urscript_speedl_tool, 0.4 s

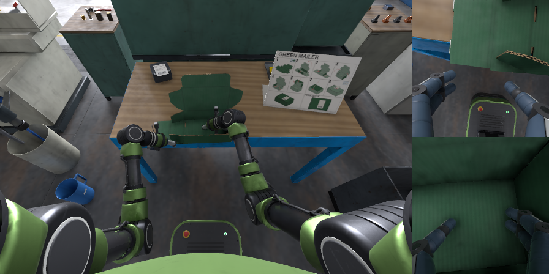R 50 755 532, 2 90 44, 100 -5 4, 82, tips 0 -50 146, 12 49 146, -12 49 147. L -210 745 415, 0 95 32, 100 -2 4, 81, tips 0 50 146, 12 -48 147, -12 -48 146. Base. Head 0 58. Camera 1598, 0 85 53, 100 0 0

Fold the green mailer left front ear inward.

speedl(in_tool([0.001, 0.000, 0.001, 0.00, 0.00, 0.00]), a=5) # right
rq_move(82) # right
set_thumb([0.000, 0.000, 0.000]) # right
set_index([0.000, 0.000, 0.000]) # right
set_middle([0.000, 0.000, 0.000]) # right
speedl(in_tool([0.134, 0.066, 0.049, -0.04, -0.03, 0.02]), a=5) # left
rq_move(93) # left
set_thumb([0.000, 0.000, 0.000]) # left
set_index([0.000, 0.000, 0.000]) # left
set_middle([0.000, 0.000, 0.000]) # left
set_base([0.000, 0.000, 0.000])
set_head([0.00, 0.00])
